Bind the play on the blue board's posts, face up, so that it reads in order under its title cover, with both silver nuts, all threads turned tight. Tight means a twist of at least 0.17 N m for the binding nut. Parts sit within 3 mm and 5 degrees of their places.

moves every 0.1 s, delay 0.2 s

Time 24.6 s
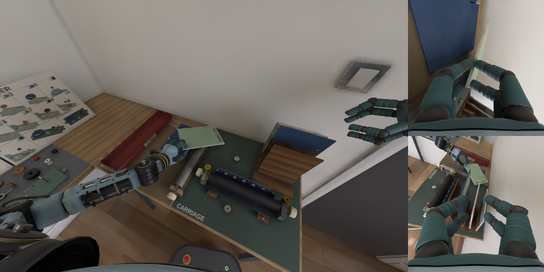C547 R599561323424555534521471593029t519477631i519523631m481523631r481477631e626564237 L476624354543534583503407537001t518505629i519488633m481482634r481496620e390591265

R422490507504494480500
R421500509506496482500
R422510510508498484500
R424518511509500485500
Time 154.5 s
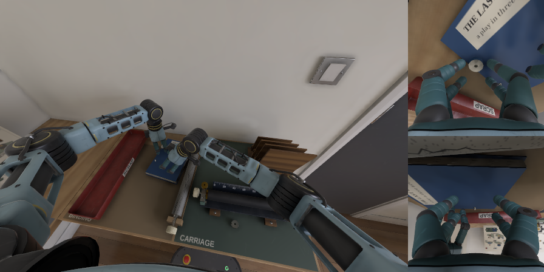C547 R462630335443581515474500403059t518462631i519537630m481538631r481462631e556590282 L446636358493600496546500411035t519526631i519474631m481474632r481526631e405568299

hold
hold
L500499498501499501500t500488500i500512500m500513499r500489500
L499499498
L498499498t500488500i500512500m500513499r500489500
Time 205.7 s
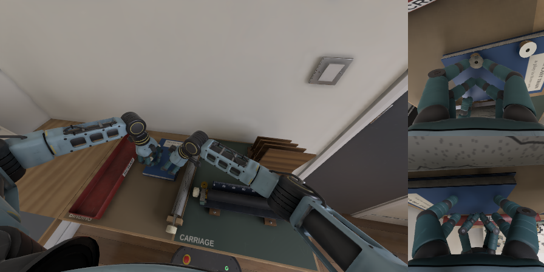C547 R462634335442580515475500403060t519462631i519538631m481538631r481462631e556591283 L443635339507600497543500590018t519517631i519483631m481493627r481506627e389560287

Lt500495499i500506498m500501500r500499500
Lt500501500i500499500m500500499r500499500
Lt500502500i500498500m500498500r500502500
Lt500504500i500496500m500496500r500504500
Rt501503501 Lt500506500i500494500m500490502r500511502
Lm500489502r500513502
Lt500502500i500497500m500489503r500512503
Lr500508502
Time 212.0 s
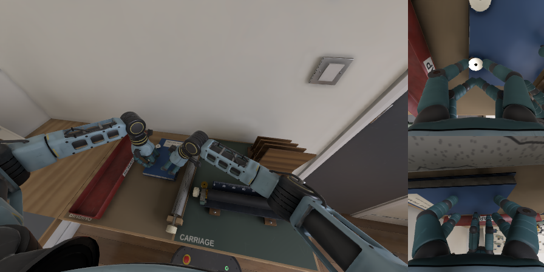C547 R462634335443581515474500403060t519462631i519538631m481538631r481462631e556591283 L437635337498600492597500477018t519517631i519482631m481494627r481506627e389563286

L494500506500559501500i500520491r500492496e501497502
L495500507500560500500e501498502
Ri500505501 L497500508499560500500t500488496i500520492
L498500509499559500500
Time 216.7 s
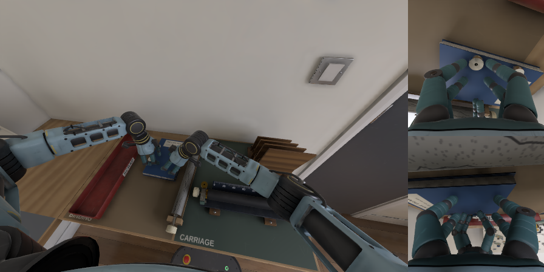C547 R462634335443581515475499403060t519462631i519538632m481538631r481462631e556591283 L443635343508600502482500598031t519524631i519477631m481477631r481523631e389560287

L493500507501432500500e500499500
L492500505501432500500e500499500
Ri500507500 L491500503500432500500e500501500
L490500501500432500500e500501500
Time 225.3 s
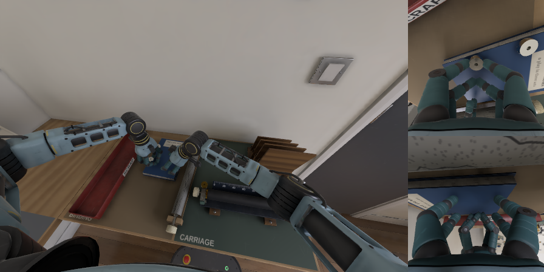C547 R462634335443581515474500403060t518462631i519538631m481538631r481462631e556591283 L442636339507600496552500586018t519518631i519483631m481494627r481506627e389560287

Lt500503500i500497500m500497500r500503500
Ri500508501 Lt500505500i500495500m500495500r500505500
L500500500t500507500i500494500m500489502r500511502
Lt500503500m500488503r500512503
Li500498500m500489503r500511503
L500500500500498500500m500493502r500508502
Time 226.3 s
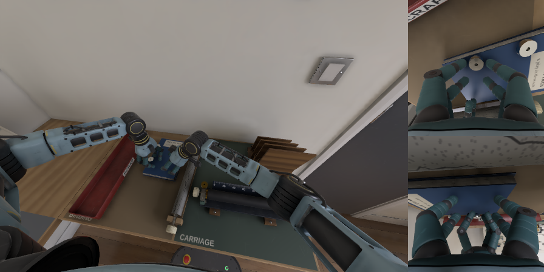C547 R462634335443581515474500403060t519462631i519538631m481538631r481462631e556591283 L442635340507600496549500587032t519524631i519476631m481478631r481522631e389560287

L500500510500436500500
L498500510501433500500
L497500509500432500500
L495500508500432500500
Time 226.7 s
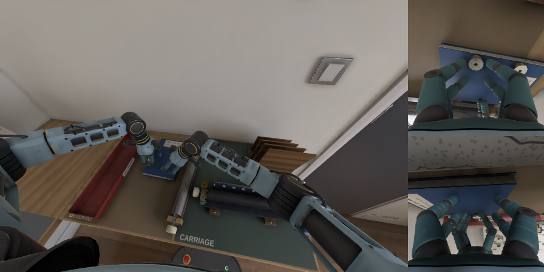C547 R462634335443581515474500403060t519462631i519538631m481538631r481462631e556591283 L443636342508600501492500600032t519524631i519476631m481477631r481523631e389560287

L494500507500432500500
L492500506500432500500e500500500
L491500504501432500500e500497501
L490500502501432500500
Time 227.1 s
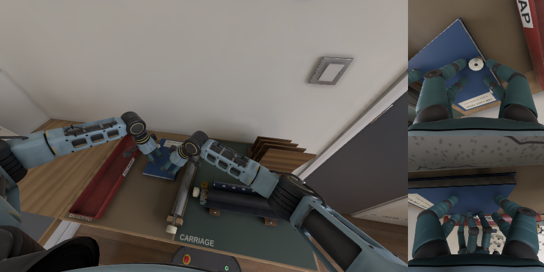C547 R462634335443581515474500403060t519462631i519538631m481538631r481462631e556591283 L441636345505600507421500562032t519524631i519476631m481477631r481523631e389561287

Rt501497500 L490500499500432500500
L490500498500432500500
L491500496500432500500
L492501494500432500500
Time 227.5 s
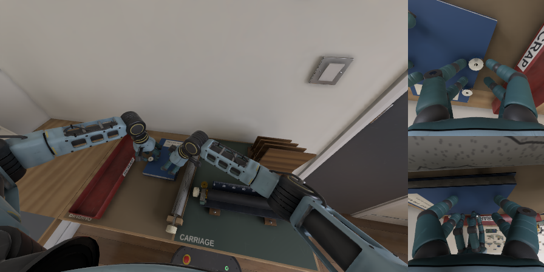C547 R462633335443581515474500403060t519462631i519538631m481538631r481462631e556591283 L437635346498600509401500484032t519524631i519476631m481477631r481523631e389560287

L494500492501432500500
L495500491500432500500
L498500490500432500500e500500500
L499500490500432500500e501500501
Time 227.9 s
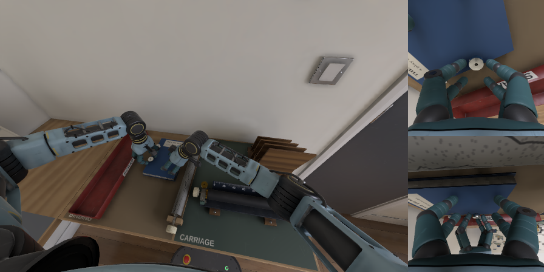C547 R462633335443581515475500403060t519462631i519538631m481538631r481462631e556591283 L434635344493600505444500417032t519524631i519476631m481477631r481523631e389561286

L502500490501432500500e500500500
L503500490500432500500e500501500
L505500491500433500500
L507500493500433500500
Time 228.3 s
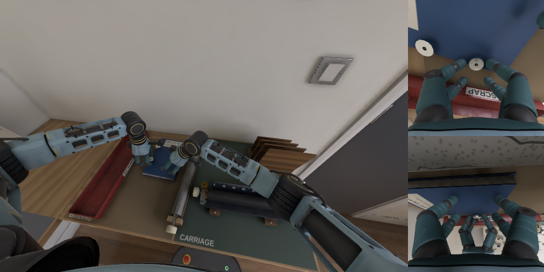C547 R462634335443581515475500403060t519462631i519538631m481538631r481462631e556591283 L434635341491600499523501403032t519524631i519476631m481477631r481523631e389562286

L509500494500432500500
L509500496500432500500
L510500497500432500500
L510500499500434500500e500500500
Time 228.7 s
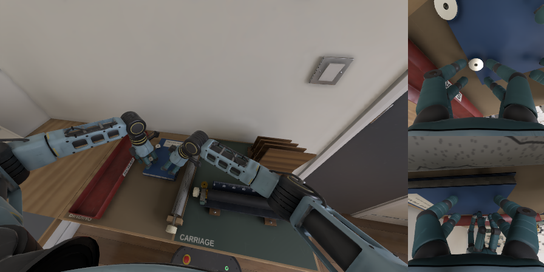C547 R462634335443581515475500403060t519462631i519538631m481538631r481462631e556591283 L436635338495600493587501450032t519524631i519476631m481477631r481523631e389563286

L509500501501444500500
L507500502500456500500
Rt501497501 L504500502500474500500
L502500501500488500500
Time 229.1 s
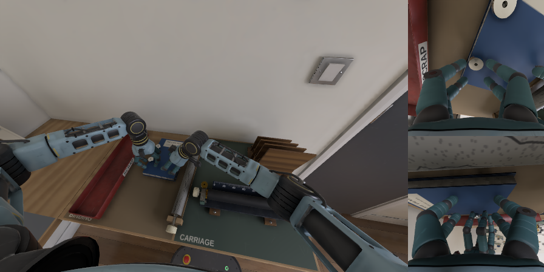C547 R462634335443581515475500403060t519462631i519538631m481538631r481462631e556591283 L439635337502600492596500526032t519524631i519476631m481477631r481523631e389563286

Ri500509500
hold
L500500500500500500500
Lt500495500i500506500m500504500r500496500
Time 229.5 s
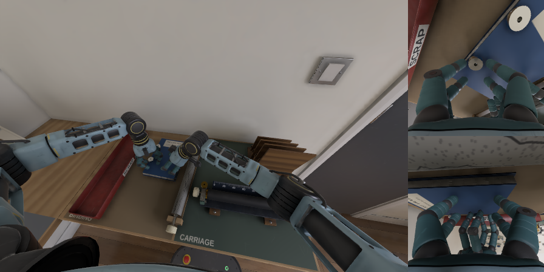C547 R462634335443581515474500403060t519462631i519538631m481538631r481462631e556591283 L440635338504600493588500548032t519524631i519476631m481477631r481523631e389564286

Lt500490500
Lt500496500m500504500r500496500
Lt500495500i500506500m500504500r500496500
Ri500508501 Lt500501499i500501499m500504500r500496500
Lm500504500r500496500
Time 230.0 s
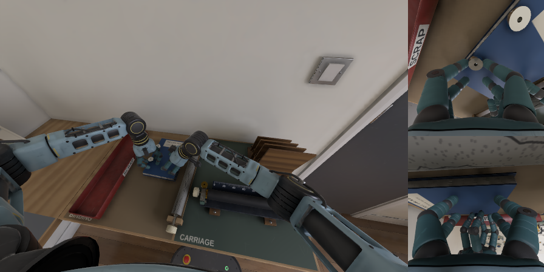C547 R462634335443581516474500403060t519462631i519538631m481538631r481462631e556591283 L440635338504600493588500548022t519519631i519480632m481480631r481519631e389564286

L500500500t500495499i500508498m500505499r500495499
Rt500497500 Lt500487496i500520493m500515494r500485494
Lt500480492i500531486m500525487r500475487
Lt499479490i500532483m500524486r500476486
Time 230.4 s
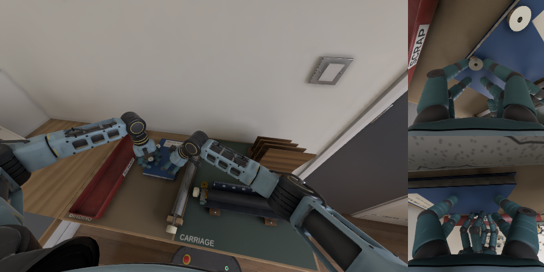C547 R462634335443581515474500403060t519462631i519538631m481538631r481462631e556591283 L440635338504600493588500548020t519518631i519481631m481485630r481514630e389564286

Lt499480492i500530485m500515492r500485492
Lt500482493i500528487m500512494r500488494
Lt500483494i500527488m500511495r500489495
Rt501497500 Lt500484494i500525489m500510495r500490495
L500500499500502500500t500485494i500524489m500509495r500491495
L499500499500510500500t500486495i500523490m500508496r500492496
L497500498500521500500i500522491m500507497r500493497
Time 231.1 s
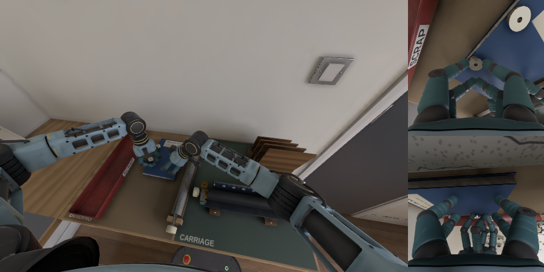C547 R462634335443581515474500403060t518462631i519538631m481538631r481462631e556591283 L440635338504600493588500548018t519517631i519482631m481494627r481506627e389564286

L495500498500536500500t500487495i500521491m500506497r500494497
L493500498500548500500
L492500499500556500500i500520492
L491500501500559500500m500505497r500495497e500497501
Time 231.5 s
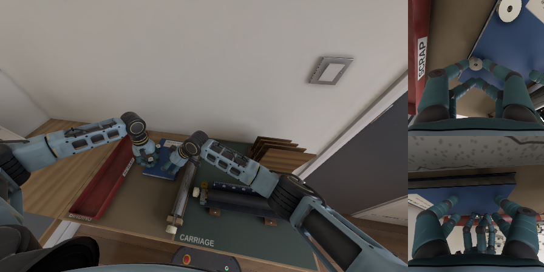C547 R462634335443581515474500403060t518462631i519538631m481538631r481462631e556591283 L439635337501600492598500521018t519517631i519482631m481494627r481506627e389563286

L491500503500560501500t500488496m500505498e501497502
L492499504500559501500r500495498e501497502
L493499505499559501500e501497502
L494500507499559500500e501497502
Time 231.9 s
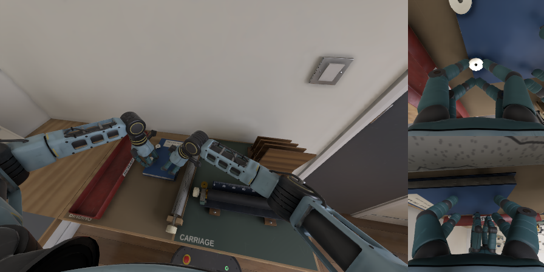C547 R462634335443581515474500403060t518462631i519538631m481538631r481462631e556591283 L436635338495600494588501452018t519517631i519483631m481494627r481506627e389563286

Rt501497501 L495500508499560500500
L497500508500559500500i499519493r500495498
L499500509500559500500
L500500509500559500500i499518493m500504498r500496498
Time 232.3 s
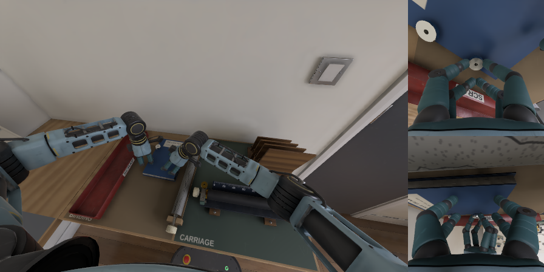C547 R462634335443581515474500403060t518462631i519538631m481538631r481462631e556591283 L434636340492600497534500406019t519517631i519483631m481494627r481506627e389562286

L502500509500560500500
L503500509500560500500t500488496
L505500508500559500500e500497501
L506500507500559500500e500497501
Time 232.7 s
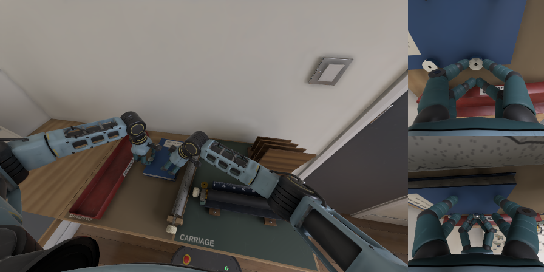C547 R462634335443581515474500403060t519462631i519538631m481538631r481462631e556591283 L434636344492600503464500407019t519517631i519482631m481494627r481506627e389562286

L507500506500559500500e500497501
L508500504500560501500e501497502
Ri500509500 L509500503500559501500
L509499501500559500500
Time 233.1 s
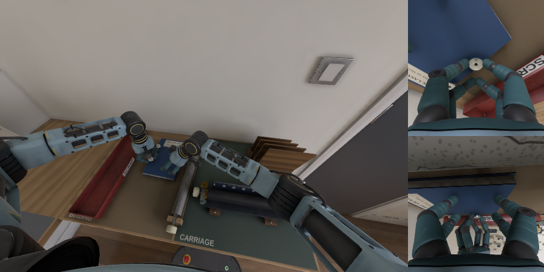C547 R462634335443581515474500403060t519462631i519538631m481538631r481462631e556591283 L436635346496600508411500454019t519517631i519482631m481494627r481506627e389561287

Rt501497500 L509500500499559500500
L509500498499560500500
L509500496500560500500t499489496i499517493m500503498r500497498
L508500495500560500500m500503499
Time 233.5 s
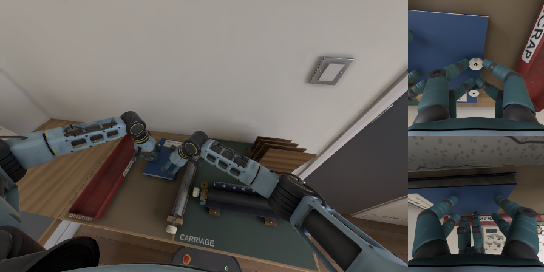C547 R462634335443581515474500403060t519462631i519538631m481538631r481462631e556591283 L439635346502600508403500523019t519517631i519482632m481494627r481506627e389560287

L507500494500559500500r500497499
Ri500508501 L506499493500559500500t500489496e501497502
L504499492500559500500e501496502
L503500491500560500500
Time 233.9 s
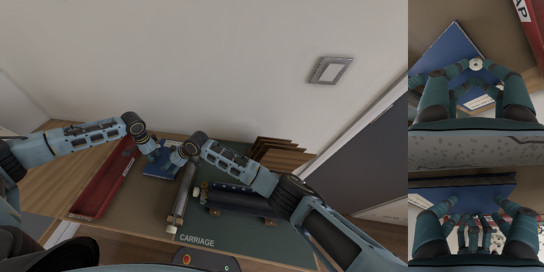C547 R462634335443581515474500403060t519462631i519538631m481538631r481462631e556591283 L442635344507600505442500582019t518517631i519482631m481493628r481507627e389561287

L501500491500560501500
L500500491500558501500
L499499493500549500500
L498499494500538500500
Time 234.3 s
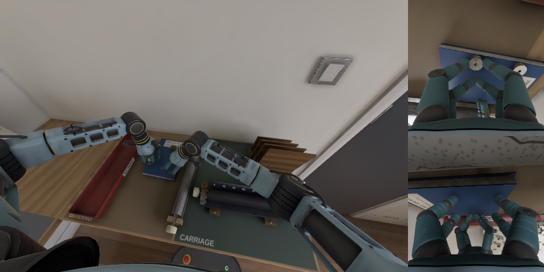C547 R462634335443581515474500403060t519462631i519538631m481538631r481462631e556591283 L443636341508600500511499599019t519517631i519482631m481493628r481507628e389560287

L499500497500523500500
L500500498
Rt501496501
hold
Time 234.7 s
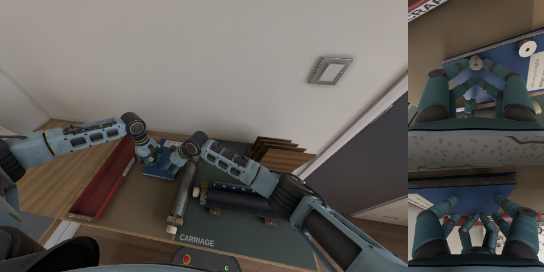C547 R462634335443581515474500403060t519462631i519538631m481538631r481462631e556591283 L442636339507600496551500586019t519517631i519482631m481493628r481507628e389560287

hold
Lt500494498i500509497m500502499r500498499
Lt500499500i500499500m500499500r500499500
Rt501496500 Lt500502500i500498500m500498500r500502500
Lt500504500i500496500m500496500r500505500
Lt500507499i500494499m500490501r500511501
Lm500488502r500512502
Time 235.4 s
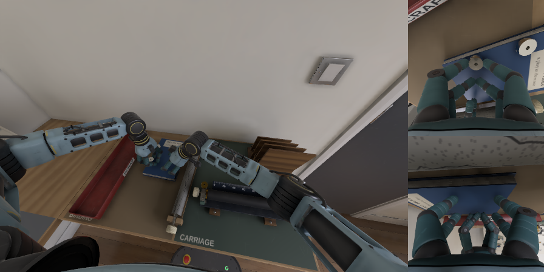C547 R462634335443581515474500403060t519462631i519538631m481538631r481462631e556591283 L442636339507600496552500585023t519519631i519480632m481492628r481507628e389560287

Lt500502500i500498500m500489503r500511503
Lm500492502r500508502
L500500501500494500500
L501500503500483500500
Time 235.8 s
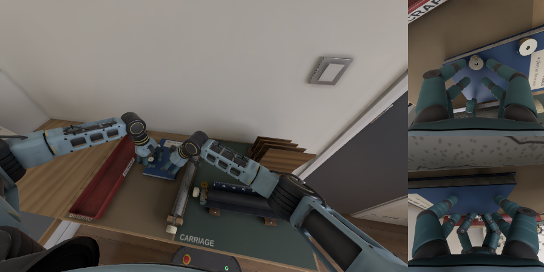C547 R462634335443581515474500403060t519462631i519538631m481538631r481462631e556591283 L442636339507600496552500585033t519525631i519476631m481481630r481519630e389560287

L502500505500467500500
L502500507500450500500e501497502
L501500509500439500500e501497502
L500500510500434500500
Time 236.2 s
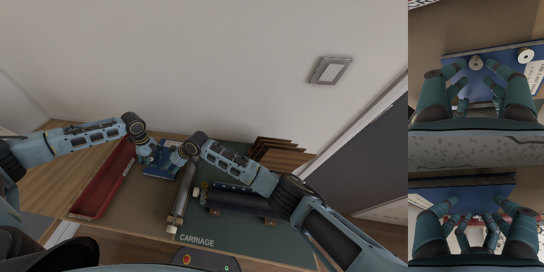C547 R462634335443581515474500403060t519462631i519538631m481538631r481462631e556591283 L442635341508600498529499596031t519524631i519476631m481477631r481522631e389560287

L498500510500432500500
L496500509500431500500
Rt501497500 L494500508501431500500
L492500506501432500500
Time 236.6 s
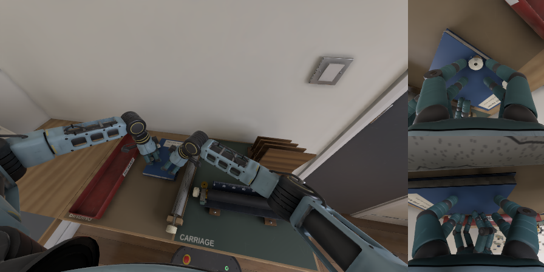C547 R462634335443581515474500403060t519462631i519538631m481538631r481462631e556591283 L442635344507600504452499588031t519524631i519476631m481477631r481523631e389560287

Ri500509501 L491500504501432500500
L490500502500432499500e500500500
Rt501497501 L490499501501431499500e500500500
L490500499500431500500e500500500
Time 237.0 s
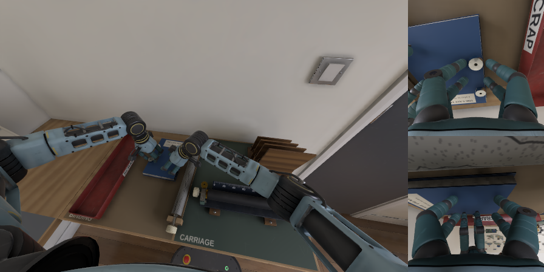C547 R462634335443581515475500403060t519462631i519538631m481538631r481462631e556591283 L439635346501600508403499524031t519524631i519476631m481477631r481523631e389561287

L491500496500432500500e501501501
L492500495500432500500e501501501
L493500493501432500500e500501500
L495500491501431500500e500501500
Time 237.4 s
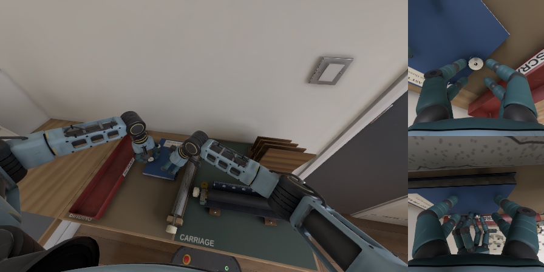C547 R462634335443581515474500403060t519462631i519538631m481538631r481462631e556591283 L435635346495600507417500445031t519524631i519476631m481477631r481523631e389561287

L497500490500431500500
L499500490500432500500
L500500490500432500500
L502500490500432500500
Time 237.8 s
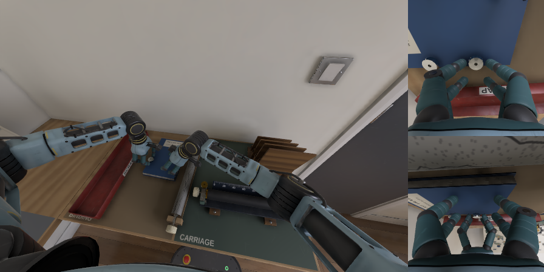C547 R462633335443581515474500403060t519462631i519538631m481538631r481462631e556591283 L434635343491600502485500401031t519524631i519476631m481477631r481523631e389561286

L505500491500431500500
L507500492500431500500e500500500
L507501494501438500500
L506500496501449500500
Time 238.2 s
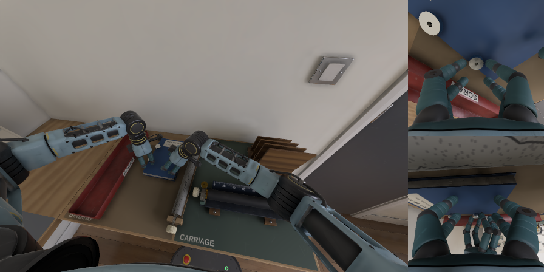C547 R462633335443581515474500403060t519462631i519538631m481538631r481462631e556591283 L434635339493600495563500422031t519524631i519476631m481477631r481523631e389562286

L505500497500465500500
Rt501496500
L501500500500493500500
hold
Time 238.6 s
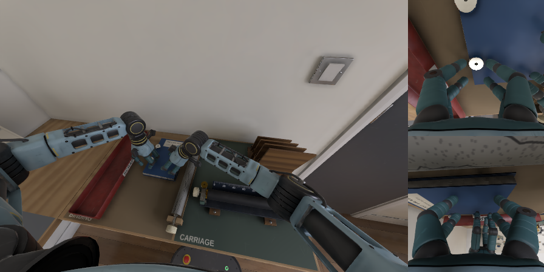C547 R462633335443581515474500403060t519462631i519538631m481538631r481462631e556591283 L437635337497600492595501469031t519524631i519476631m481477631r481523631e389562286

hold
hold
Ri500509500 Lt500495500i500506500m500504501r500496501
L501500500
Lt500495500i500506500m500504500r500496500
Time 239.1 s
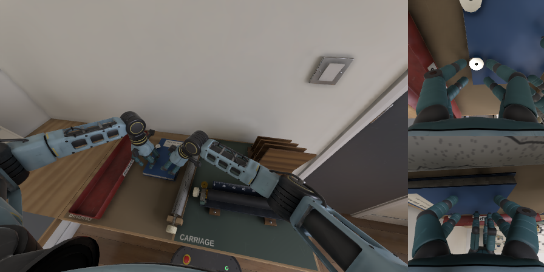C547 R462633335443581515475500403060t519462631i519538631m481538631r481462631e556591283 L437635338497600492596501472031t519524631i519476631m481477631r481523631e389563286

Lt499500500i500506500m500506500r500494500
Lt500496499i500507498m500507498r500493498
Lt500488496i500519492m500518493r500482493
Lt500480491i500529484m500526486r500474486
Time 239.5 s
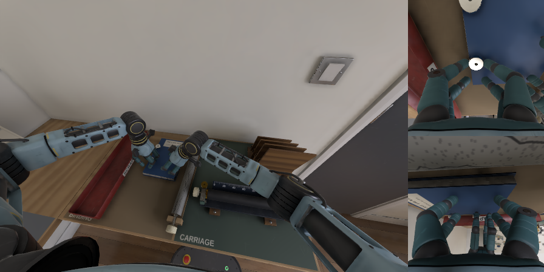C547 R462634335443581515474500403060t519462631i519538631m481538631r481462631e556591283 L437635338497600492596501472023t519520631i519481632m481483631r481517631e389563286

Lt500480491i500530484m500523487r500477487
Rt500497500 Lt500480492i500530485m500516491r500484491
Lt500481493i500529486m500515493r500485493
Lt500482493i500528486m500514493r500486493
hold
L500500500500505500500t500483493i500527487m500513493r500487493
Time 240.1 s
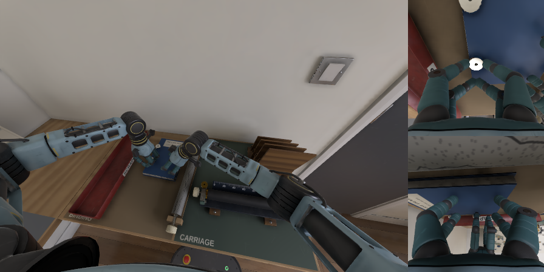C547 R462634335443581515474500403060t518462631i519538631m481538631r481462631e556591283 L437635337497600492596501472019t519517630i519483631m481495627r481505627e389563286

L498500500500515500500t500484494i500526488m500512494r500489494
L496500501500529500500i500525489m500511494
Rt501497501 L495500503500543500500t500485494i500524489
Ri500508501 L494500505500552500500t500485495m500510495r500490495
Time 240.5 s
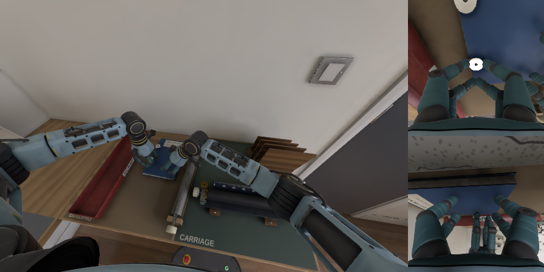C547 R462634335443581515474500403060t518462631i519538631m481538631r481462631e556591283 L436635338496600493593501462019t519517630i519483631m481494627r481505627e389563286

L495500506499556500500i500523490
L496500507499558500500t500486495r500491495e501497502
L497500508500558500500e501496502
L498500509500559500500i500522491m500509496r500492496e500496501
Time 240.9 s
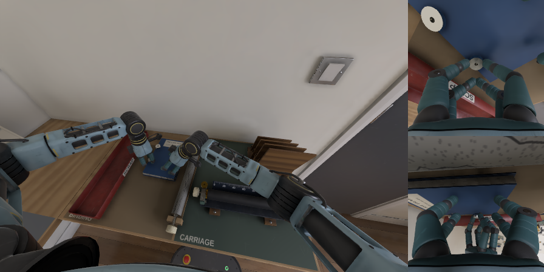C547 R462634335443581515474500403060t518462631i519538631m481538631r481462631e556591283 L434635339493600496554500416019t519517631i519483631m481494627r481506627e389563286

Rt501496500 L500500509500558500500t499487495m500508496e500497501
L502499508500558501500
L503499508500558501500i500521491
L504500508500559500500
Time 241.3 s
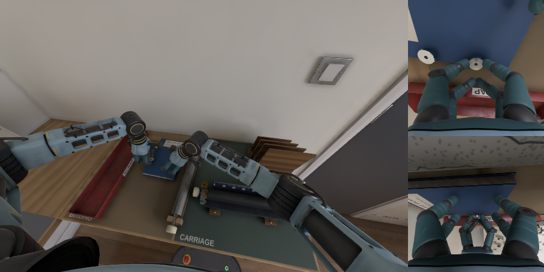C547 R462634335443581515474500403060t518462631i519538631m481538631r481462631e556591283 L433635343492600501486500401019t519517631i519483631m481494627r481506627e389561287

L506500507499559500500
L507500506500558500500
Rt501497501 L508500505500558500500
Ri500509501 L508500503500558500500e500496501
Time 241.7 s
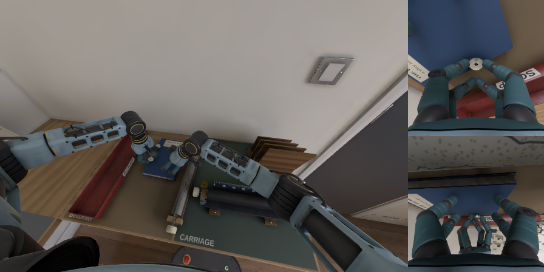C547 R462634335443581515474500403060t519462631i519538631m481538631r481462631e556591283 L435635345494600506425500434019t518518631i519483631m481494627r481506627e389561287

L509500502500558500500
L509500500500558500500
L509500499500558501500
L509500497500559501500
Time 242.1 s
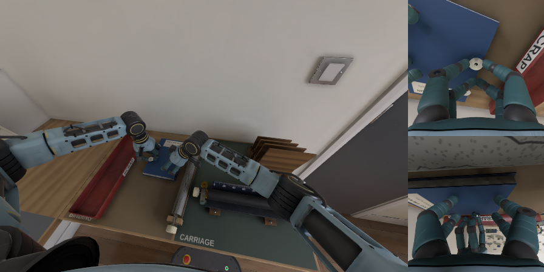C547 R462633335443581515474500403060t519462631i519538631m481538631r481462631e556591283 L438635346500600509400500498019t518518631i519483631m481494627r481506627e389560287

L508500496500559501500
L507500495499556500500
Rt501497500 L506500494499552500500
L505499494500548500500e501496502
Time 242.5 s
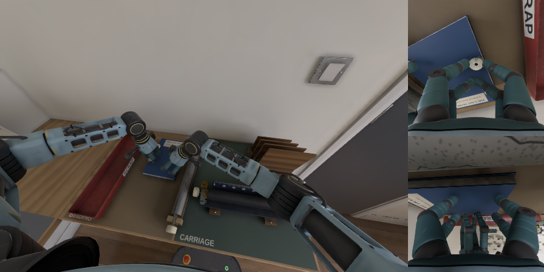C547 R462633335443581515474500403060t519462631i519538631m481538631r481462631e556591283 L441635345505600507423499564019t518518631i519483631m481494627r481506627e389560287

L504499494500544500500
L502499494500542500500
L502500494500541500500
L501500494500540500500
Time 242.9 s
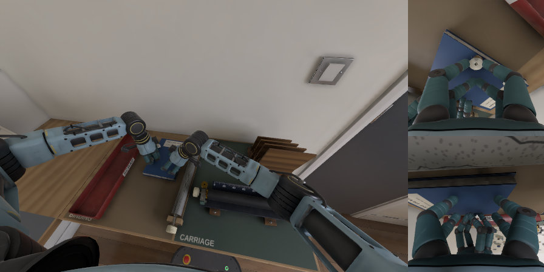C547 R463634335443581515475500403060t519462631i519538631m481538631r481462631e556591283 L443635343508600503470499595019t518518631i519483631m481494627r481506627e389560287

L500500494500540500500
L499500494500540501500i499521491m500507496r500493496
L499500494500540501500i499521491
L499499495500533500500i499521491
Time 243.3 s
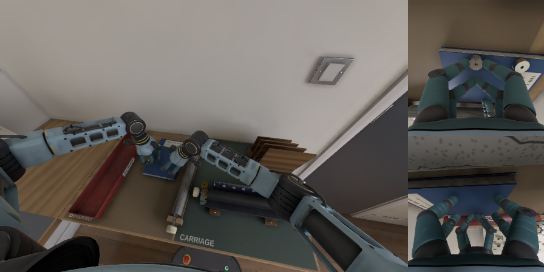C547 R463634335443581515475500403060t519462631i519538631m481538631r481462631e556591283 L443635341508600499519499598019t518517631i519482631m481494627r481506627e389560287

L499499497500520500500i498522490m500508496r500492496
Lt500487495i498522490
Li498522490
Li498522490
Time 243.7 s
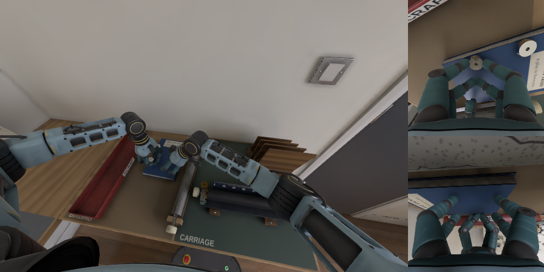C547 R463634335443581515475500403060t519462631i519538631m481538631r481462631e556591283 L442635339507600496551500586019t518518631i519483631m481494627r481506627e389560287

Li498522490
Ri500508500 Li498522490
Rt501496500 Li498522490
L501499500i498522490
Li498522490
Li498522490
Li498522490
Ri500508501 Li498522490
Li498522490
Lt500490497i498517493m500506497r500494497
Lt500497499i499506498m500502499r500498499
Rt501496501 Lt500501500i500499500m500499500r500501500
Lt500503500i500497500m500497500r500503500
Lt500505500i500495500m500495500r500505500
Lt500506500i500495499m500489502r500511502
